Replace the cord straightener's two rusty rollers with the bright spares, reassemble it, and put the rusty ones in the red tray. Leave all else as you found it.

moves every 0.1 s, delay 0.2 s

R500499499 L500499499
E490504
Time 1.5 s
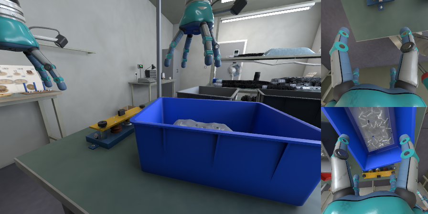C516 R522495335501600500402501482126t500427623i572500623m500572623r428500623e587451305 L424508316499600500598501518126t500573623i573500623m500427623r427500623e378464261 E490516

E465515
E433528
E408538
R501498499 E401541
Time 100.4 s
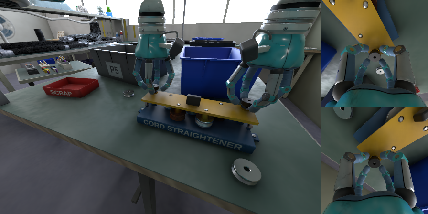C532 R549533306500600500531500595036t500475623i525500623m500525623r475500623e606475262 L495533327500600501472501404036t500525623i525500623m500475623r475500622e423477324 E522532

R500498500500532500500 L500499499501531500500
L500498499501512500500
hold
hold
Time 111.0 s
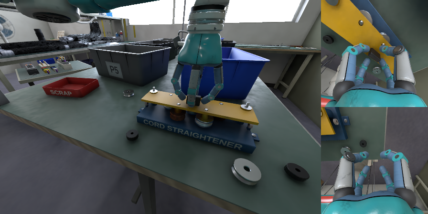C532 R568522271500600500536500407039t500474623i526500623m500527624r474500623e630463235 L519532311500600499537501593034t500524623i524500623m500476624r476500623e447484323 E522532

Lt500495500i494500500m500506500r501500500
Lt500494499i499500499m500506499r500500499
L500499499t500494500m500506500
Lt500495500i500500499m500506500
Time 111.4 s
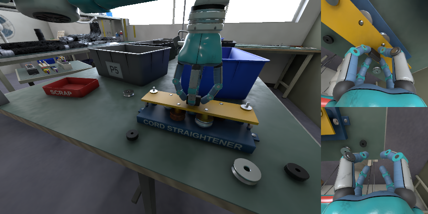C532 R568522271500600500536500407039t500474623i526500623m500527624r474500623e630463235 L519532311500600499537501593023t500519624i520500624m500482624r477500624e447484323 E522532

Lt500495500m500505500
Lt500494500m500506500
Lt500495500m500501499
Lt500493496i487500495m500513493r512500496
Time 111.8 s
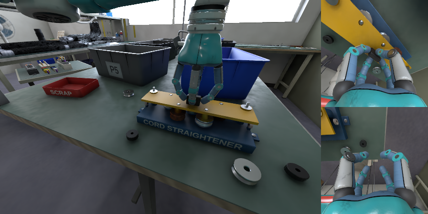C532 R568522271500600500536500407039t500474623i526500623m500527624r474500623e630463235 L519532311500600499537501593010t500512623i521500624m500488624r477500623e448484323 E522532

Lt500478483i467500478m500533473r533500479
Lt500468469i455500457m500544450r545500459
Lt500466466i454500451m500544444r546500453
Lt500467467
Lt500468468i455500452r545500454
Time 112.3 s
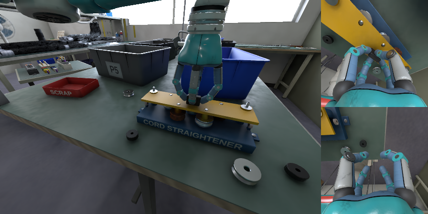C532 R568522271500600500536500407039t500474623i526500623m500527624r474500623e630463235 L519533311500600499537501593005t500509622i518500622m500490623r480500622e448484323 E522532

hold
hold
L500496499
L500494499
L500492499
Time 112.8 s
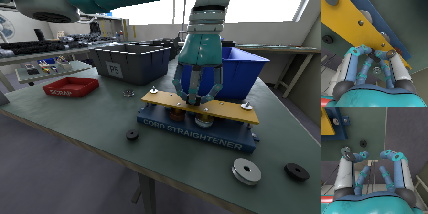C532 R568522271500600500536500407039t500474623i526500623m500527624r474500623e630463235 L519533311500600499537501593004t500508622i518500622m500490623r480500622e448484323 E522532

L499492500
L499491500
L500488499
L500487499
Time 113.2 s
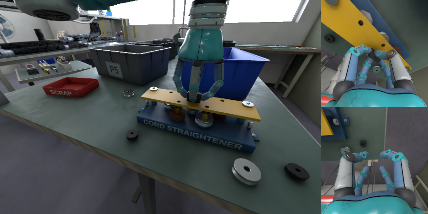C532 R568522271500600500536500407039t500474623i526500623m500527624r474500623e630463235 L519531311500600499537501593004t500508622i518500622m500490623r480500622e448483323 E522532

L500488499
L497487499
L493486500
L485488501
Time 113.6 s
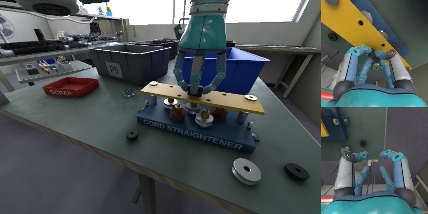C532 R568522271500600500536500407039t500474623i526500623m500527624r474500623e630463235 L519526311500600499537501593004t500508622i518500622m500490623r480500622e448480323 E522532

L475492503
L467496504
L462497504
L460498504
